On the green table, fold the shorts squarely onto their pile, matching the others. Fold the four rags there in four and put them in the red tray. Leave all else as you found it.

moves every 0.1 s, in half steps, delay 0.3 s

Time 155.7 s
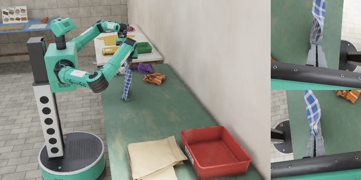C527 R482669679491582556599500516002e442655573 L474670729509582443401500484002e418637838

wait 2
R492494499502500500500 L494494501
R486488496504500500500 L488488503498500500500
R481478492506500501500 L479478504494500497500
R475470491508500501500 L473472505492500497500
R471466489508498501500 L467466506490502499500
R467464486510498501500 L463462506490502499500
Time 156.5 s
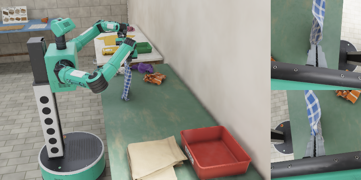C527 R481667679491581558599500515002e441655572 L473669729509581442401500484002e417637840

R469464486510500501500 L465464506490500499500
R473468487508500501500 L469470504492500499500e478496516
R479476490506500501500 L477478505494500499500
R487484492 L485484506
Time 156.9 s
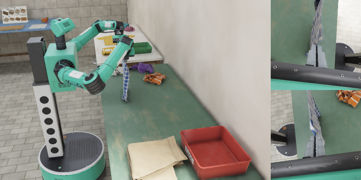C527 R475661676490577563599500516002e436655568 L466662730510577437401500484002e412638844

R493492493 L491490507
hold
L497498506500500500500
R500496496
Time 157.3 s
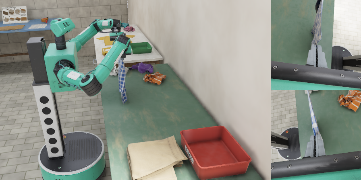C527 R471656675490574566599499515002e434656566 L462658730511574434401500484002e409637845

hold
hold
hold
hold
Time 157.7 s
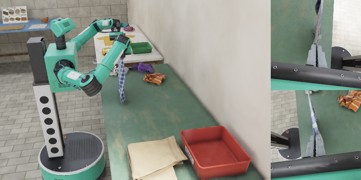C527 R471656674490574566599500515002e434655566 L462657730511574433401500484002e409637846

hold
hold
hold
hold
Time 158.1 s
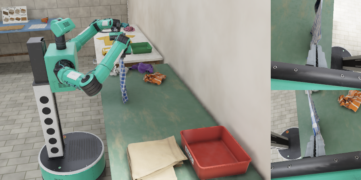C527 R471656674490574566599500515002e434655566 L462657730511574433401500484002e409637846

hold
hold
hold
hold
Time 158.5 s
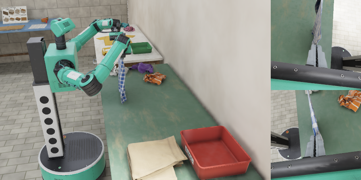C527 R471656675490574566599500515002e434655566 L462657730511574433401500484002e409637846

hold
hold
hold
hold
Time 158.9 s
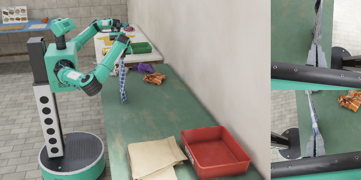C527 R471656675490574566599500515002e434655566 L462657730511574433401500484002e409637846

hold
hold
hold
hold
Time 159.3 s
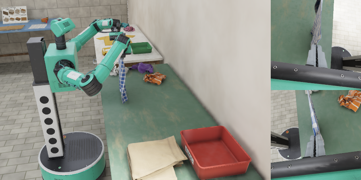C527 R471656675490574566599500515002e434655566 L462657730511574433401500484002e409637846

hold
hold
hold
hold
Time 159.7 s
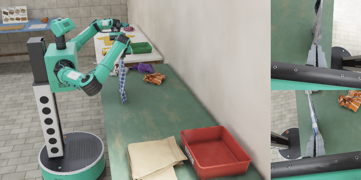C527 R471656675490574566599500515002e434655566 L462657730511574433401500484002e409637846

hold
hold
hold
hold
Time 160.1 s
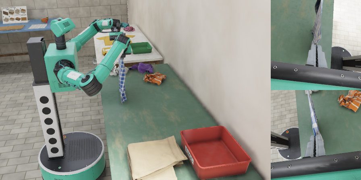C527 R471656675490574566599500515002e434655566 L462657730511574433401500484002e409637846

hold
hold
hold
hold
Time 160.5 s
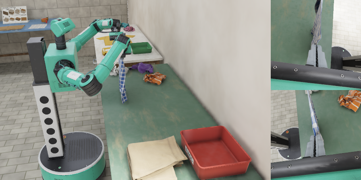C527 R471656675490574566599500515002e434655566 L462657730511574433401500484002e409637846

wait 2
R509496495 L507496505502500498500
R521494492498500496500e505490507 L520494504502500496500
R537492492499500494500 L536492502503500494500
R550488490501500490500 L548490500503500492500
R564486489499500488500 L563486497503500488500
R574484488499500488500 L573484496504500486500e532490469
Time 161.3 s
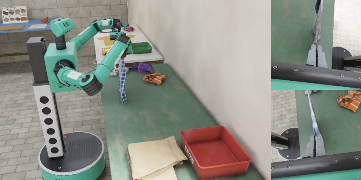C527 R474655674491574567599498516002e435654567 L465657730512573433401502484002e411637844

R578484489500500486500 L577484497506500487500e532488467
R576486489500500486500 L577486499506500487500e532492465
R576488491500500486500 L575488497504500486500e532498465
R578490491500502486500 L577488499504498486500
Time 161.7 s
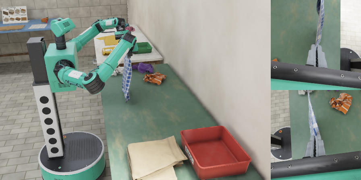C527 R488653673496574568598491516002e439653571 L479654728517573434402509485002e417635838

R578490491502502484500 L576490501504498486500
R578492491502500484500 L577492499504498486500
R578496491500500484500e525494527 L577496499504500484500e530502465
R580498491500502482500 L578498501504500482500
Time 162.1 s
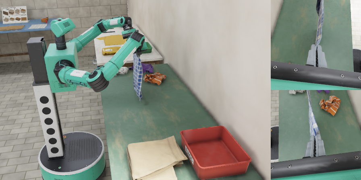C527 R506650671504572569597480515002e444653576 L497651727525573436403520485002e424635831

R580498491500502480500 L578498501504498480500
R580498491500502480500 L579498499505498478500
R580498489501500478500 L581498499505498478500e529508461
R580500489503500478500 L580500501505498478500e531510459
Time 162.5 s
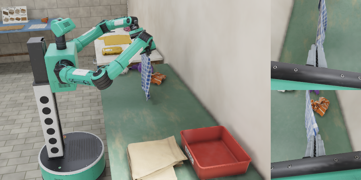C527 R520650670511570570594470515002e449653581 L511651725531571437405529486002e430636824

R582500491503502478500 L580498501505498478500e531512457
R582498491500502480500 L580498501505498478500e529512457
R579498493500502480500 L578498505504498480500e529514455
R577500497501502478500 L577498509504498480500e527518455
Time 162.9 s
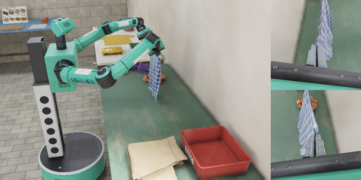C527 R537650669520566572589457515002e454654587 L528651724542567438411543486002e436638816

R574500501503502478500 L575500511505498478500e525520457
R574500503503502478500 L575502513505498478500e525522455
R578510505500502482500 L577510517502498482500e530530449
R576526507500502486500 L576524521502498484500e530534447
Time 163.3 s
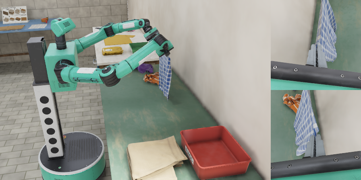C527 R553650668530561573582444513002e460654594 L544651723551562440417555487002e442641807

R556540506499502488500 L554540518503498488500
R526548501499502490500 L525548513503498490500
R489552493 L487552507
R459554489 L460556501
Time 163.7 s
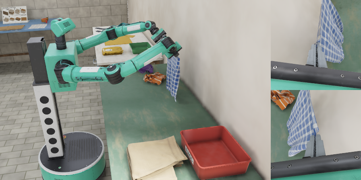C527 R569653670536556574575435512002e465656605 L560655725558556441425564488002e447646798

R443560487 L444560500
R437562487 L436562499e480508554
R437560487 L436562499
R437556487e460528443 L438558499
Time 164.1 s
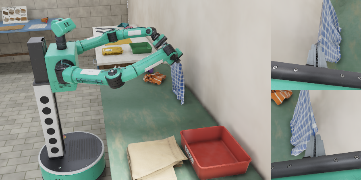C527 R566665670539555574573433511002e461664594 L557666725560555441427567488002e444651808

R437552487e460520447 L438554497
R437552487 L438550497
R437550487 L436550497
R437548489500500500500 L436546497
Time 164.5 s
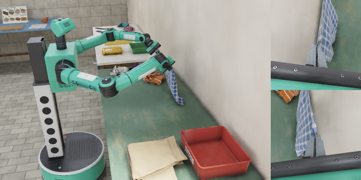C527 R553677668539555574573433511002e452670581 L544678723560554441427567488002e439651818

R435546488 L434548496
R433548486 L434548496e486496520
R435546486 L436548497
R435548486 L436548497
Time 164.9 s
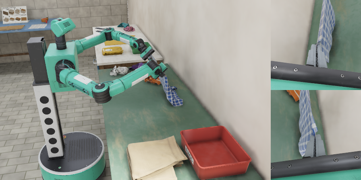C527 R541687666539555574573433511002e442674572 L532688721560554441427567488002e435651824

R437550487 L436550497504498500500
R437550489496502500500 L436552497504496500500
R437550487 L438552497504496500500
R437550489496502500500 L438552497504496500500
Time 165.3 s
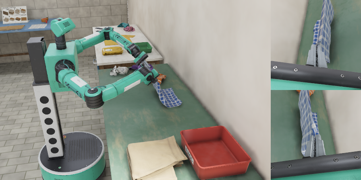C527 R528697664539555574573433511002e433676564 L519698719559555441427567488002e433653828

R439550487496504500500 L438550495504496500500
R437550487494504499500 L438552495504496500500
R437550487 L438552497504496500500
R439550489496502500500 L438552497504496500500e499544506
